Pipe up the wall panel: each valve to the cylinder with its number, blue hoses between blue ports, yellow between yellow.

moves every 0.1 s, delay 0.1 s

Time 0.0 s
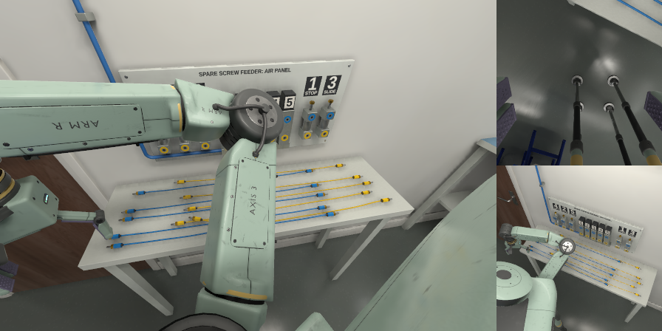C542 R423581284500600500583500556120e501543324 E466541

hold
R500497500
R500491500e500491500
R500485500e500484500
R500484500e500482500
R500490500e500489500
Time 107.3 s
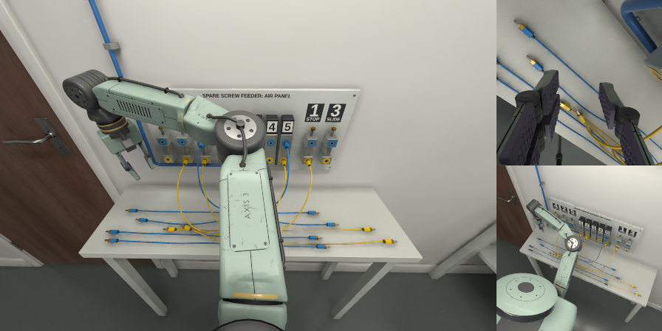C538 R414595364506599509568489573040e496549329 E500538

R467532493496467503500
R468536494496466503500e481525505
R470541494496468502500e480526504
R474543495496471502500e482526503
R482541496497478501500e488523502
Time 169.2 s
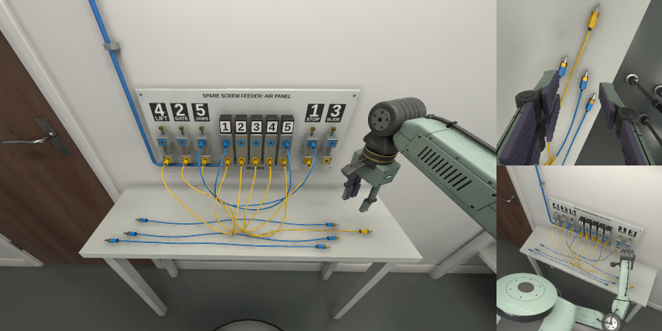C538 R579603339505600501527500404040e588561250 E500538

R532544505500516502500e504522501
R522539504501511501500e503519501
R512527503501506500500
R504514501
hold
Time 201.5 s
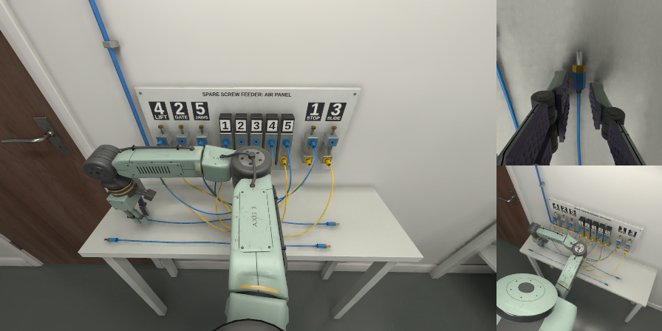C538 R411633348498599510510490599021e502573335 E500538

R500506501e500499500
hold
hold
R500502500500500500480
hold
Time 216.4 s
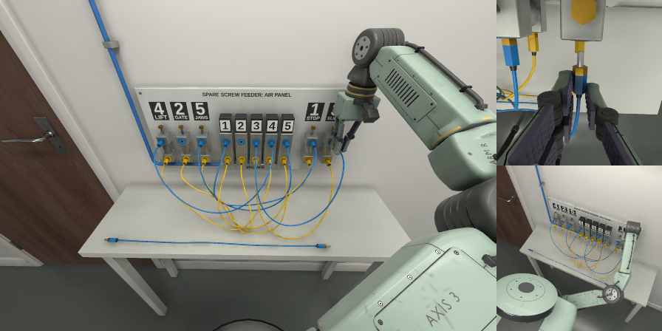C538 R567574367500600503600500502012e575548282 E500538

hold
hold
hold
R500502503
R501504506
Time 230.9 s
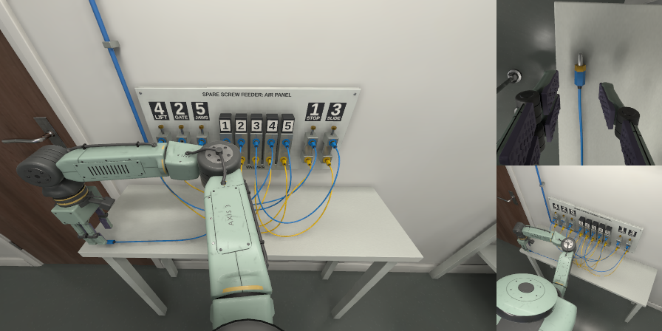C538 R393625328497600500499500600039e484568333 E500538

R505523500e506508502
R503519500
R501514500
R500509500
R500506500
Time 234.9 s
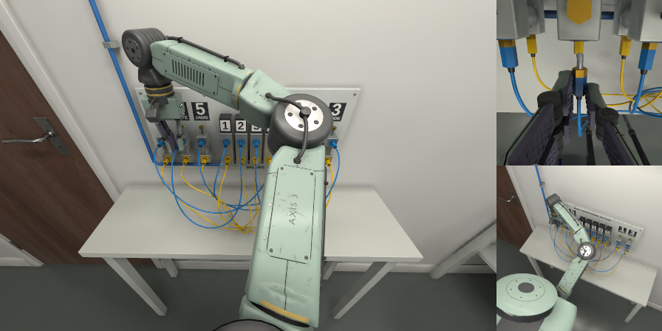C538 R446574368500600503600500500012e521539322 E500538

R499502502
R499504506500499500500
R499505508
R500504508
R500503509
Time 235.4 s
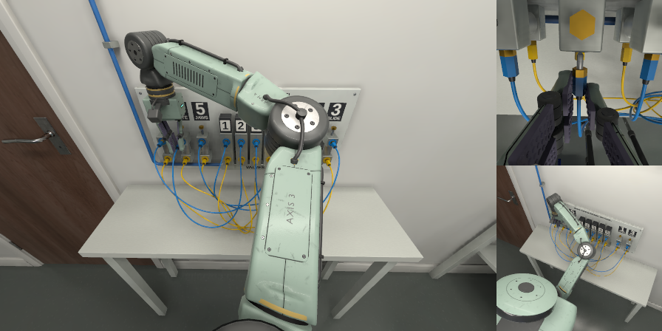C538 R446576371500600503600500501012e520540323 E500538

R501501511501499500500
R501501514503499500500
R501501518
R501501517503500500500
R501501515
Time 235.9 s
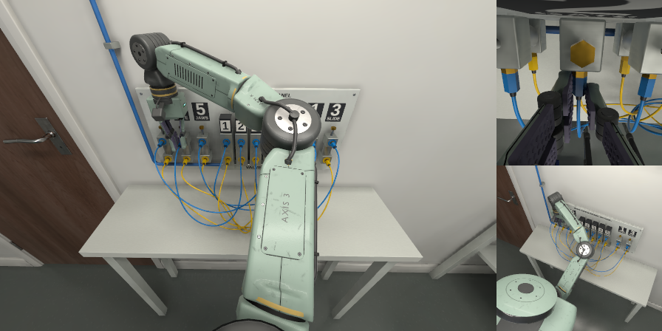C538 R446576375500600503600500503012e518542325 E500538

R501501514
hold
R501501508
R500500500502502501500e505495496
R500500497
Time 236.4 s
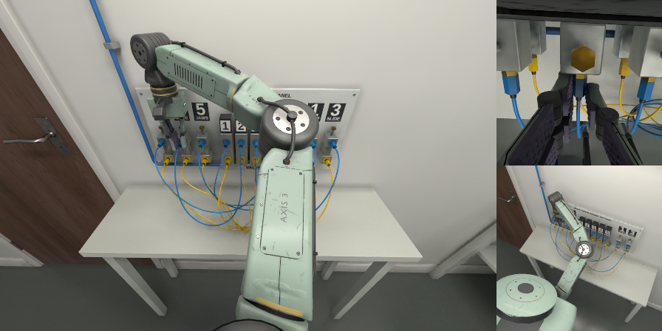C538 R446576375500600503600500503012e517542325 E500538

R500500497500502500500
hold
hold
R501500498499500500511
hold
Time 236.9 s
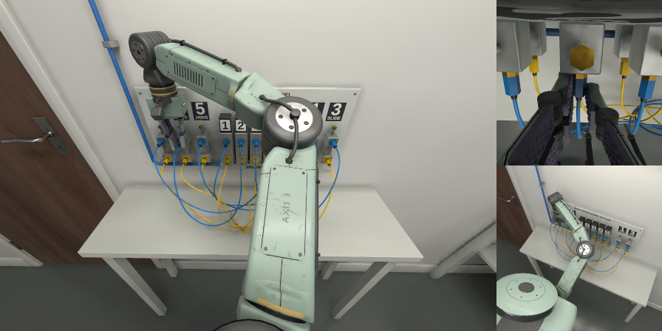C538 R446576375500600504600500501012e518541324 E500538

hold
hold
R502496498
R507486490
R516477482501499500500
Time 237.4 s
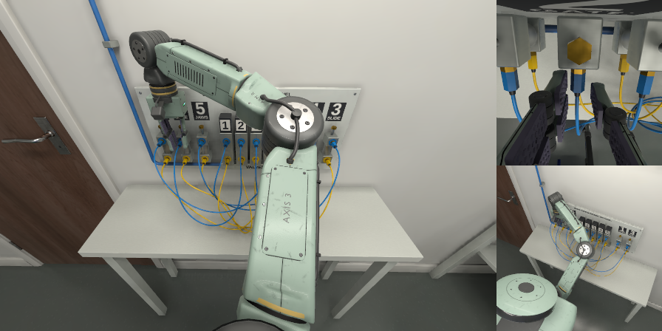C538 R447575373500600503600500501023e518541323 E500538

R532475475503496500500
R546480472505494500500e551488474
R556487471506492500500e561494468
R559493473506490501500e562503465
R562498474507488501500e564513462
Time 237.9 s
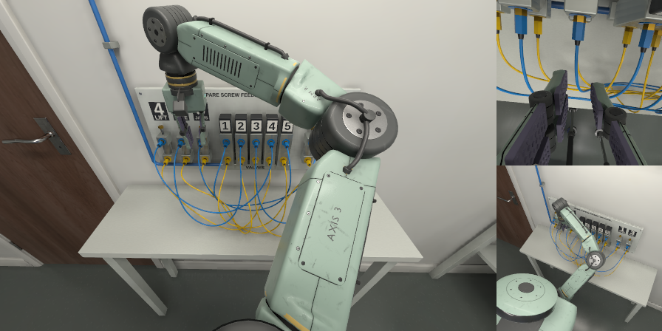C538 R467565361499599511599500511023e538536313 E500538

R563501476507488501540e561521461
R564503477508488501540e558528459
R564504479508487502540e555535457
R563503481508487503540e550532448
R563503481508487503540e544525437
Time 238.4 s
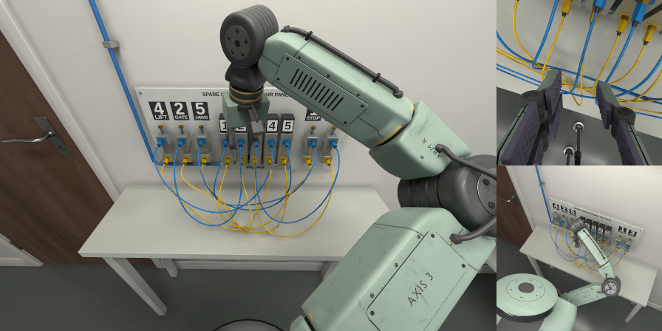C538 R499566349491596525595500532039e569547292 E500538

R564503480508486503540e538524430
R564502479508486504540e530529433
R562501480508487505539e522531438
R562501479507487505500e516537449
R562501478507488504500e510533453
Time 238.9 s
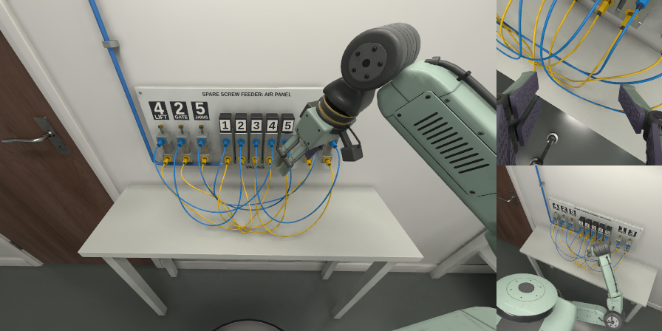C538 R532567338476590536584501554083e587562259 E500538

R561502478506489504500e505527456
R562501477506489505500e501517453
R560501476505489505500e498510459
R557501476505491504500e497505466
R551501476504493503500e495496469
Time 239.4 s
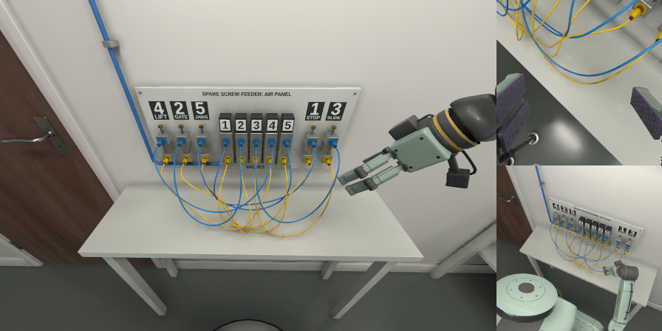C538 R563567326461583540572501569100e590575236 E500538

R542500478502496502500e495491476
R530501482500498500500e496496484
R515500491500499499500
hold
hold
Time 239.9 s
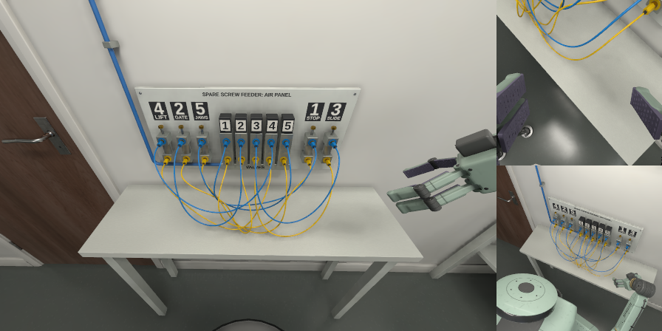C538 R579567318456581540568500574100e588574225 E500538

hold
R500500500
hold
hold
hold
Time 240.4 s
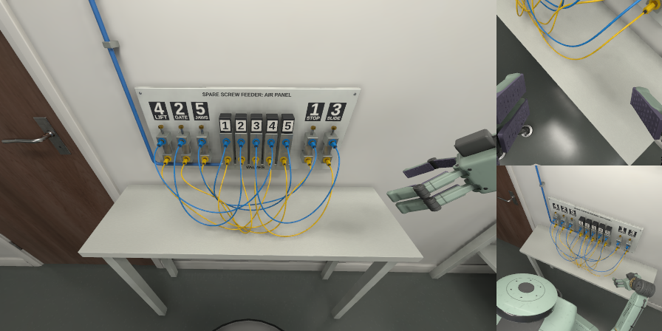C538 R579567318457581540568500574100e588574225 E500538

hold
hold
hold
hold
hold
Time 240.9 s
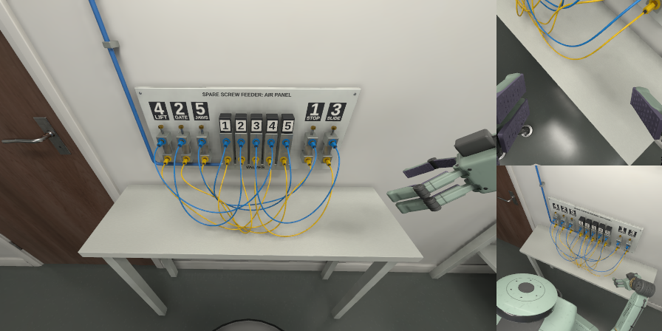C538 R579567318457581540568500574100e588574225 E500538

done
